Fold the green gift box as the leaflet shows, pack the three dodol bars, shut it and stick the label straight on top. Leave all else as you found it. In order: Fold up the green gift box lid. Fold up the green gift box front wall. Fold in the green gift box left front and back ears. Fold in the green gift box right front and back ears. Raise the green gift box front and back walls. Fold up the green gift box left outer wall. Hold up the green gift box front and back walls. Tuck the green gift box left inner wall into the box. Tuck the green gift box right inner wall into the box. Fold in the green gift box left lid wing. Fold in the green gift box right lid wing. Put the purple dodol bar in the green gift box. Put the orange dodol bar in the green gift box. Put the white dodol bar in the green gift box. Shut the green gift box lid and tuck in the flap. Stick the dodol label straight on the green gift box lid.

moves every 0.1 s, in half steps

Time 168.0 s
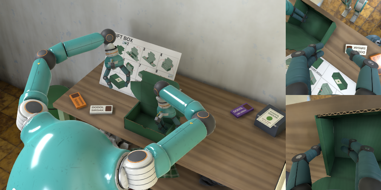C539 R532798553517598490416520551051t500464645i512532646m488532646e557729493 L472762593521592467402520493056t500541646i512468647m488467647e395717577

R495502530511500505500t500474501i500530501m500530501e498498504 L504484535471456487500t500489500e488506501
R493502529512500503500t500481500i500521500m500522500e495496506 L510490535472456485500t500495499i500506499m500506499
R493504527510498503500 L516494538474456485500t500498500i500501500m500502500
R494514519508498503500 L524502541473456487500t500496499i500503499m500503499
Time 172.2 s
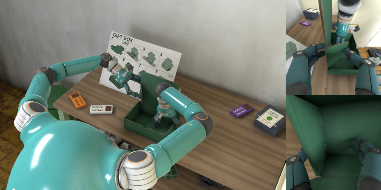C539 R530802560512599501415510552100t500441646i512557647m488558647e556732493 L499770585576547454448500415044t500534645i512472647m488472647e390740576

L508502505i500505500m500505500
L509502505496500496500i500505500m500505500
L511502505i500505500m500505500
Ri500511499 L509504505498498496500i500505500m500505500
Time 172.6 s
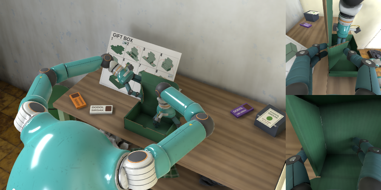C539 R530802560512599501415510552100t500441646i512557647m488558647e556732493 L501770586577544453448500415039t500534645i512478647m488478647e392741576

L510502503498498496500i500505500m500505500
Ri500512499 L510502503496500496500i500505500m500505500
L509502505i500505500m500505500
Ri500512498 L508502505498500498500i500505500m500505500
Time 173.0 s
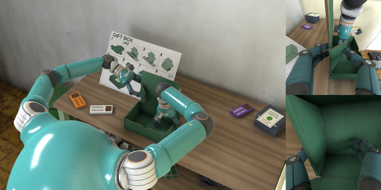C539 R531802560512599501415510552100t500441646i512557647m488558647e556732493 L503770586578541452448500415034t500535645i512483647m488483647e394743576

Li500505500m500505500
R498518500i500512498 Li500505500m500505500
Li500501500m500506500
Lt500495500i500503499m500503499
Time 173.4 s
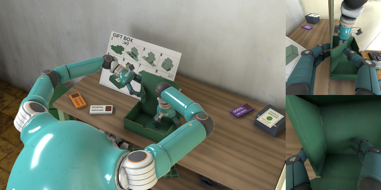C539 R531802560512599501415510552100t500441646i512558647m488558647e556732493 L503770586578540452448500415031t500535646i512487647m488488647e394743576

Lt500485497i500510496m500509496
Lt500476493i500516493m500515492
Ri500513498 Lt500476492i500517492m500517491
Ri500511498 Lt500481493i500517493m500518492
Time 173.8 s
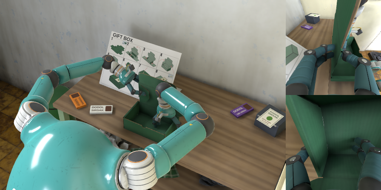C539 R530802560512599501415510552102t500441646i512562646m488558647e556732493 L503770587578541452448500415003t500518642i512498642m488496643e394743576

Ri500508499 Lt500490498i500511497m500513496
Ri500507499 Lt500495499i500507499m500509498
Lt500491498i500507498m500510497
Ri500506500 Lt500488496i500509496m500512495
Ri500505500 Lt500485494i500510495m500513494
Lm500513493
Ri500504500 Lt500482493i500513494m500516492
hold
R498514498i500503500 Lt500487495i500510496m500512495
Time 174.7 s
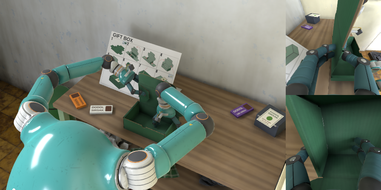C539 R530802560512599501415510552102t500441646i512561646m488558647e556732493 L503770587578541453448500415002t500519643i512500644m488498644e394743576

R498504498 Lt500496498i500503498m500504498
R500490498i500502500 L502500496500500502500t500501500i500499500m500499500
R498466500 L499500492503500506500t500502500i500497500m500498500e494480503
R500446500i500497501 L491500491507500511500t500503500i500496500m500496500
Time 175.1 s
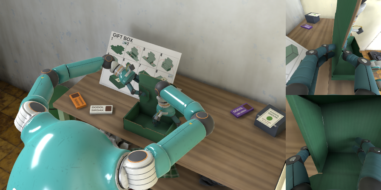C539 R530799560514599500415512552103t500441646i512563646m488558647e556730494 L503770586577543453448500415006t500521644i512498645m488497645e394741576

R500440498i500496501 L484500496505500509500t500504500i500496500m500496500
R498440498i500496500 L479502504502500504500t500514501i500477501m500480500
R493440489 L475502507t500522501i500468500m500470500
R488446479e509464489 L469500507t500523501i500470500
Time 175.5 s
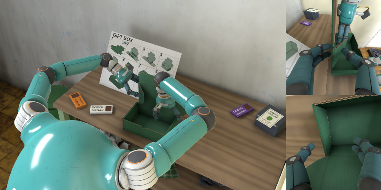C539 R530786559515599500415513552100t500441646i512559647m488558647e557723493 L499770586576547454448500415037t500534645i512480646m488480646e390739576

R492466483 L469500507t500517500i500486501m500486501
L466502512t500502500i500497501m500496501
R500502500 L468504519t500496500i500502501
L469500523t500492500
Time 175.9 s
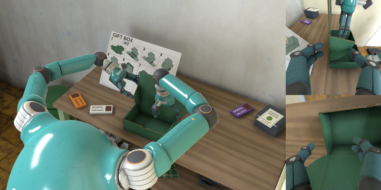C539 R529781557515599499416513552100t500441646i512558646m488558647e558720492 L492770589575547454448500415063t500546645i512466647m488466646e385739576

L467498523t500492500m500501500
L463496522t500492500i500501500
L461494524t500493500
L463496522t500495500
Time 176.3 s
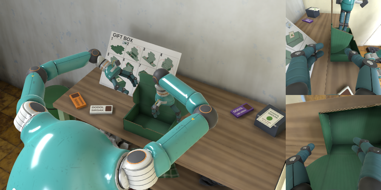C539 R529781557515599499416513552100t500441646i512558646m488558647e558720492 L484769594576547454448500415053t500537645i512467647m488467647e381738575

L476500513
L491500505
hold
hold
hold
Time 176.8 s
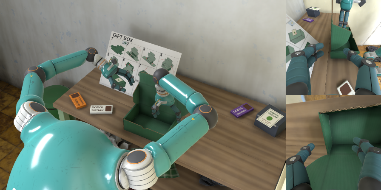C539 R529781557515599499416513552100t500441646i512558646m488558647e558720492 L481769596575547454448500415050t500534645i512467647m488467647e380738575

R512476485500518514500t500503500i500495500m500497500 L491494459516516504500t500496500i500504500m500504500e484476500
R523454470499536528500t500511500i500488500m500489500 L479490419531532510500t500493500i500507500m500507500e472460499
R530446463498542534500i500487500 L476488405537540512500t500494499i500505499m500505499e474456497
R524450466498542534500t500509500i500487500m500489500 L482492409537540510500t500498500i500503500m500503500
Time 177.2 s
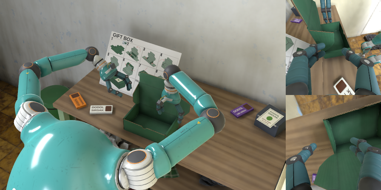C539 R532773552497600498427499569084t500449646i512549646m488550647e564719484 L477767582563559450432512427040t500529645i512472647m488472646e375731574

R523454474498542534500t500505500i500488500m500489500 L491496420535540510500t500496500i500505500m500505500
R524456483500542534500t500504500i500488500m500489500 L500502428535540512500
R527458491500542534500t500505500i500488500m500488500 L513508437535540512500t500496500i500504500
R530460497498542534500t500508500i500495500m500489500 L522514446535540510500t500493499i500506499m500506499
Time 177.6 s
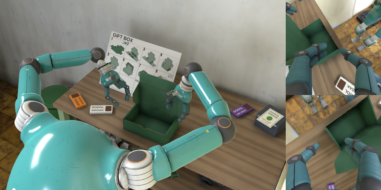C539 R537763548471596503455484588065t500454646i512535646m488538647e571718473 L476768566543577453413522456032t500526645i512476647m488476646e379726575

R536466506498542534500t500509500i500495500m500495500 L531522457535540510500t500499500i500501500m500501500
R539470514498542532500t500511500m500496500 L540528466535540512500t500495499i500505499m500505499
R544474523498540532500t500502500i500497500m500497500 L547532475535538512500t500502501i500499501m500498501
R545478531500540534500t500509498i500490498m500490498 L554536486537538510500
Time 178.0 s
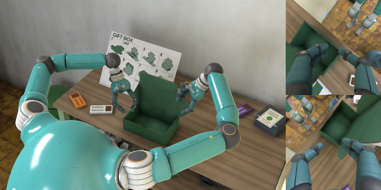C539 R545756551451586515490478597049t500465646i512531647m488531647e573720468 L483774559524591465403522491025t500522645i512480646m488480646e395725578

R546488539500542534500t500502500i500499500m500498500e502510498 L559542497537540510500e597494497
R545494545498542532500t500511498i500494499m500494498 L560548507535540510500m500499500e598496491
R545502551498542532500t500501501i500504501m500504501 L562556521535538510500i500499500e594502484
R540514557500542534500 L563560533535536510500
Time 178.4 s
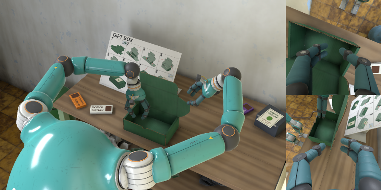C539 R555754561438571532527480594037t500472645i512526646m488526646e573723470 L496785561509599486404512526029t500524646i512478647m488477647e417725576

R536526560500542532500t500497501m500504501 L558556541529532507500
R528536559500542532500 L548550542526526505500
R512548554500542532500 L534540536520518504500
R499556542499538530500 L523532527512512503500
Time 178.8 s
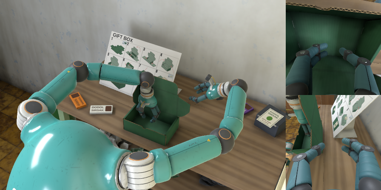C539 R561761574435555553558491581044t500469646i512530647m488530647e571733473 L507796570503600504411501546029t500524646i512477647m488477647e431728571

R489552523500530522500 L512536515506506501500
R485540506500520516500 L504542504
R490522499501510508500 L500538500
L500528500
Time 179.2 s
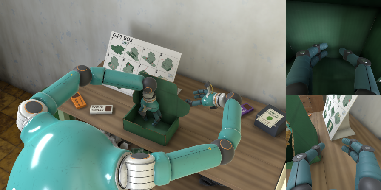C539 R559770577438547563571500570044t500469646i512530647m488530647e572741469 L509804572503600506412499548029t500524646i512477647m488477647e434732569

L500514500
R500502500 L498512500
Li500498501
hold
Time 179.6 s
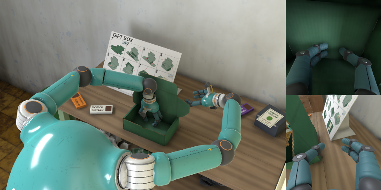C539 R559770576438547563571500570044t500469646i512530647m488530647e572741468 L509805571503600506412500548029t500524645i512479646m488477647e434733569

Li500497501
hold
R500500504
R502500504
Li500497502
Li500496502
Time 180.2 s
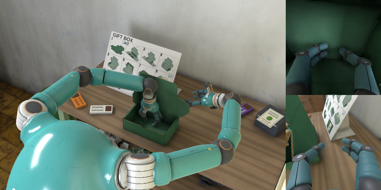C539 R559770577438547563571500570044t500469646i512530647m488530647e571741469 L509805571503600506413500548029t500524645i512478646m488477647e434733569

hold
hold
R496500481500492500500 L498514500
R492500461500484500500 L498516500i500495502
R493502453500480500500e510494481
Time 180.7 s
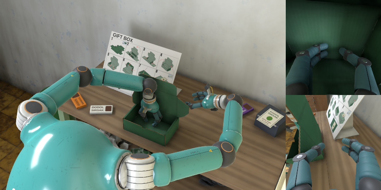C539 R557770571433547558566500575044t500469646i512530647m488530647e572741467 L509805571503600506413500548029t500524645i512478646m488477647e434733569

R489502456500478500500 Li500495503
R482500460500474500500 Li500494503
R476500463498472500500
R467502468498482502500
